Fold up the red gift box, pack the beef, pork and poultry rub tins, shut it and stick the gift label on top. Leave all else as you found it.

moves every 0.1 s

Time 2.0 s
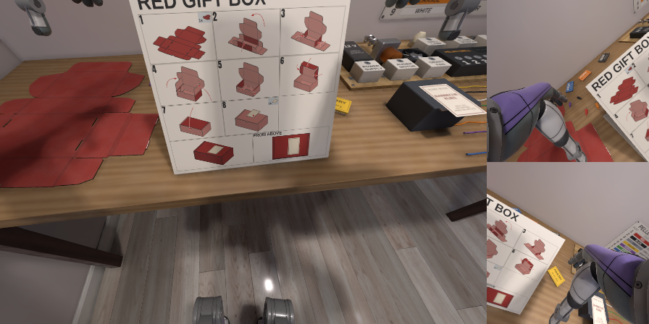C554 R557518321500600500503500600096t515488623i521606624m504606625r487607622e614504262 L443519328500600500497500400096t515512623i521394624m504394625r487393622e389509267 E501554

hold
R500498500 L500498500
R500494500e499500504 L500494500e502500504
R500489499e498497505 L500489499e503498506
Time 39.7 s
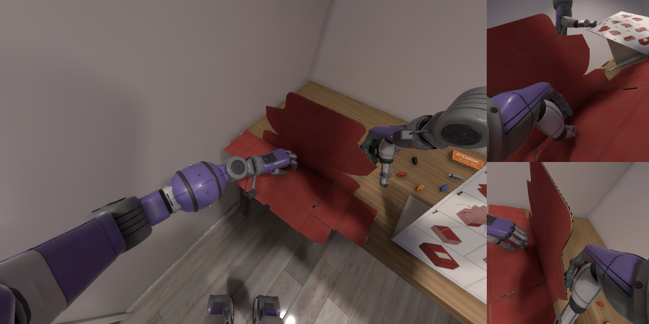C554 R583597318500599483502517599052t513471615i520539608m506538606r490536601e626534242 L542633338553581523425558468019t515470624i521435625m504435625r488435622e441590277 E501554

R470513467499494500500i501502499 Lt498522501
R471518468499494500500i500497499
R474520472500494501500i500492498 Lt498522501
R484513483500496501500 Lt498522502
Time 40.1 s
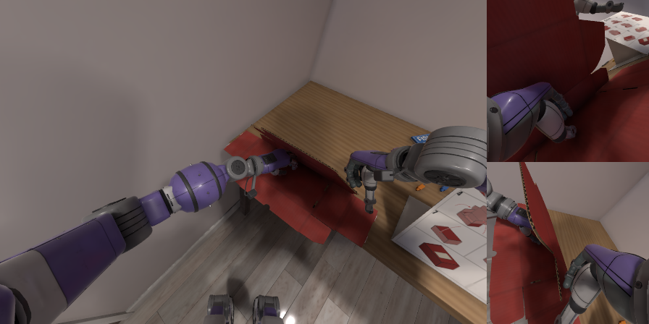C554 R571605305501599483494517598051t513471615i520535607m506538606r490536601e627535240 L542633337553581523425558468020t515470623i521435625m504435625r488436622e441590277 E501554

R496503496i500493498 Lt499515502i500501500m500501500
R511493512499502500500i499495499 Lt501500500i500504499m500502499
R522485525499505500500i498498501 Lt501492498i500507498m500504499
R526483531500506500500i499504503 Lt501490498i500507498m500504499
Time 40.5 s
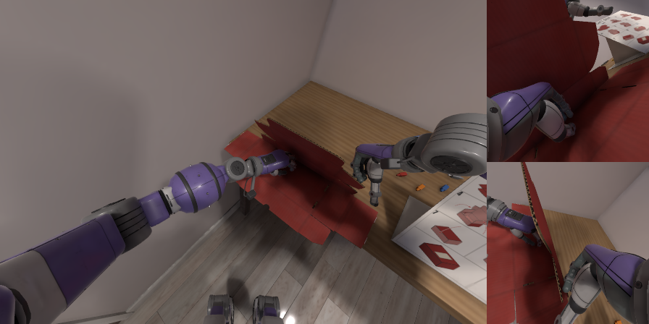C554 R577601311500598482498518598048t513471615i519530606m506538606r490536601e627534240 L541634337553582523425557468009t516464622i521440624m504438625r488435622e441590277 E501554

R527485532500506500500i501508504 Lt499506502i500497501m500498500
R529489532500507500500i501507502e498498511 Lt499511504i500494502
R530493533500507500500i501507501 Lt499514504m500497501
R529498534501506500500i501506500 Lt499514503
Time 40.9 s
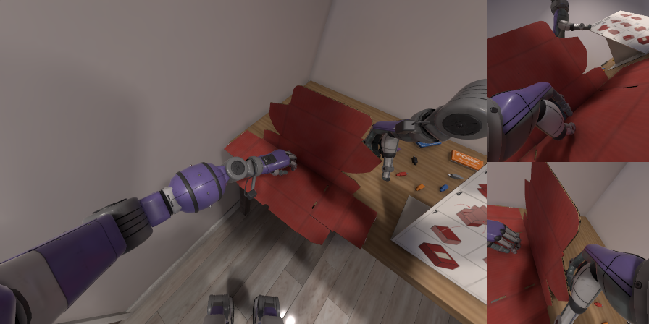C554 R589597325498598482507518598052t513471615i520539608m506538606r490536601e626534244 L542634337553582523425558468014t516465623i521436626m504435625r488435622e441591277 E501554

R530503534500506499500i501503499 Lt498514502
R529507533500506498500i500498498 Lt498515502
R528511532501506497500i499492498 Lt498516503
R527516532500505496500i500492498 Lt498517503
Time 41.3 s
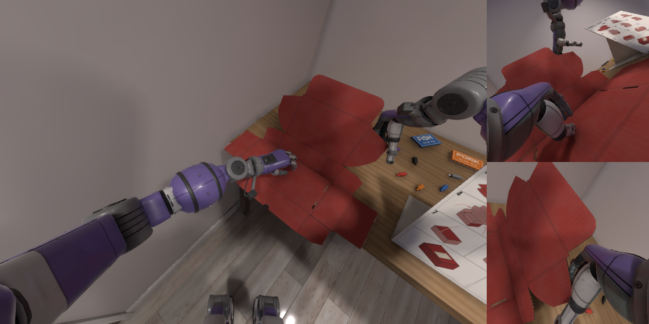C554 R601600339499598482516518597051t513471615i520536607m506538606r490536601e624537252 L542634337553582523425558468015t515466623i521435626m504436625r488435622e441590277 E501554

R526520530500503495500i500496499 L499502499t498517503
R524524528500501494500i500500501 L498493500t498518502
R524526525500500494500 L497483499t498518502
R527524515500499494500i500501501e492507515 L494473494t499513501
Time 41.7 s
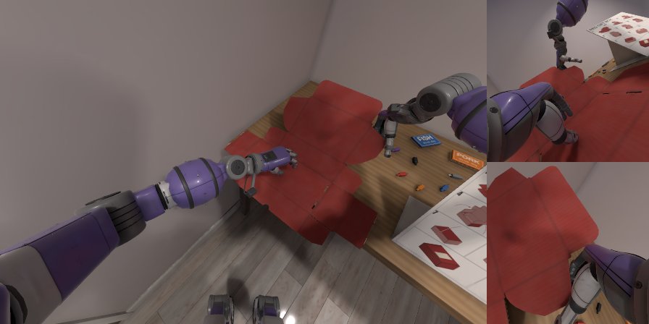C554 R612610350505598481519518597050t513471615i520535607m506538606r490536601e619542262 L541629337553582523424557468032t513483626i521435626m504436625r488435622e438588279 E501554

R532517503500499495500 L492466488t501497500e478493500
R532503488 L487463482t502489499e477501488
R525489476 L484461480t501488499e479506481
R513477467 L484460482498497502500e487509481
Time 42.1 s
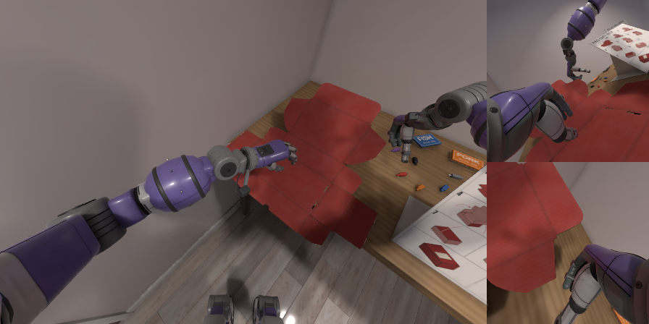C554 R624609344509598481518517597050t513471615i520535607m506538606r490536601e621541259 L535613330552582523424557467023t515474625i521435626m504436625r488435622e429588275 E501554

R500468464 L486456488496494505500e496508487
R486465469503499502500 L489457496494491508500
R475464474505498503500 L492458501493488510500
R470463477506498504500 L493457503492487511500
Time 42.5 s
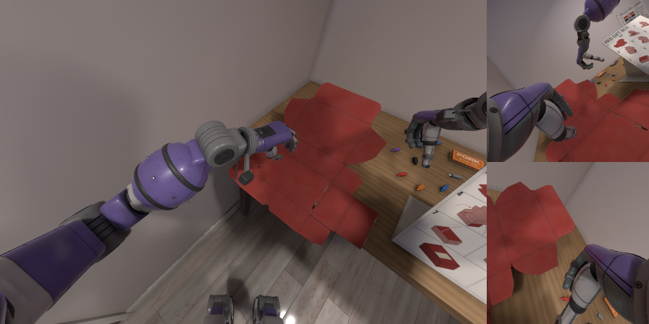C554 R617594331507599487516512598050t513471615i520535607m506538606r490536601e626533243 L530595328539590522424544452021t515472625i521435626m504436625r488435622e430590273 E501554

R470464478506497504500 L493458502492487511500
R469463478506497504500 L493457502492487511500
R469464479506497504500 L494459502492487511500
R466465487505496504500 L494458503493488511500e523468536
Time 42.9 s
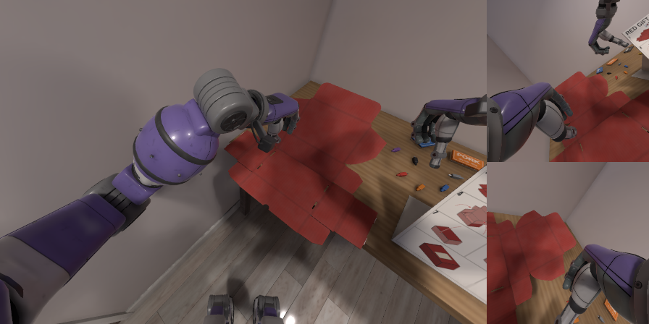C554 R604579323503600497512503599050t513471615i520535607m506538606r490536601e628527231 L526577329521596517430527433021t515472625i521435626m504436625r488435622e440583285 E501554

R463465496504494504500 L494459502493488510500e517459538
R461469509502492503500 L496475502495492507500e508469525
R460473519501491501500 L499491501
R461476524500491500500
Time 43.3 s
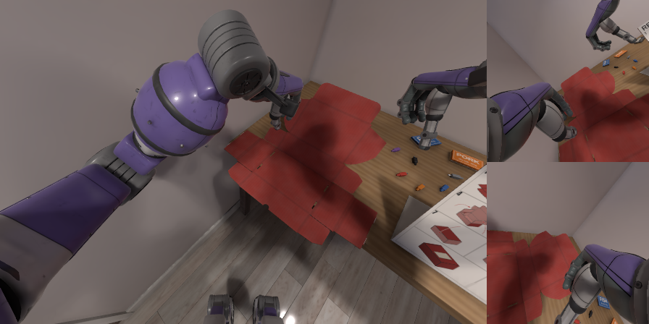C554 R588566328500600500500500600050t513471615i520535607m506538606r490536601e627528237 L525569330511598513435517426021t515472625i521435626m504436625r488435622e444571296 E501554

R463477524500492500500
R476486516500495500500
hold
R500499500
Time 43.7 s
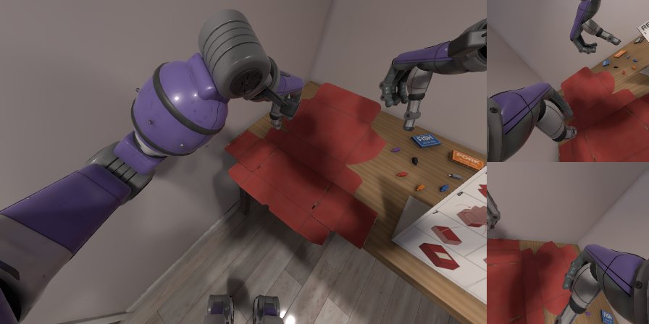C554 R580561333500600500494500600050t513471615i520535607m506538606r490536601e625530249 L525569329511598513435517426021t515472625i521435626m504436625r488435622e445571296 E501554

hold
hold
Lt500504500i500494501m500503498r500500499
Lt500516502i498480503m501515486r501511492
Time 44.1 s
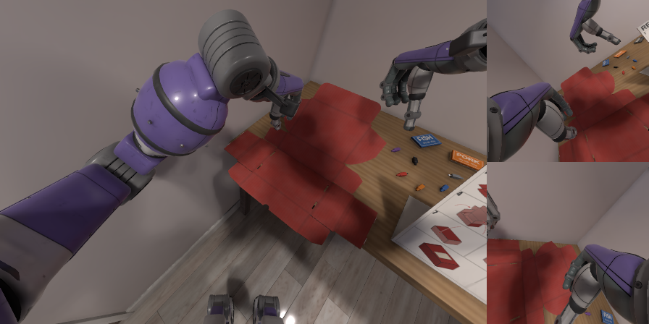C554 R580561333500600500494500600050t513471615i520535607m506538606r490536601e625530249 L525569329511598513435517426024t515474625i521432626m504438624r488436621e445571296 E501554

Lt500530500i496468500m502521468r502523475
Lt501534498i495467497m502514460r502524455
Lt501525496i496479495m501506466r502512457
Lm500500482r501501472
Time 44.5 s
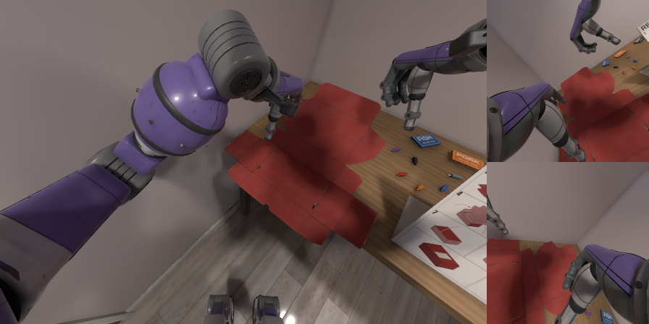C554 R580561333500600500494500600050t513471615i520535607m506538606r490536601e625530249 L525569329511598513435517426068t516509624i516396624m506456579r490461573e444571296 E501554

Li499497499m500500492
Lr500499496
hold
Ri500504503m500500499
Rt501504503i501520515m500499496r501499497
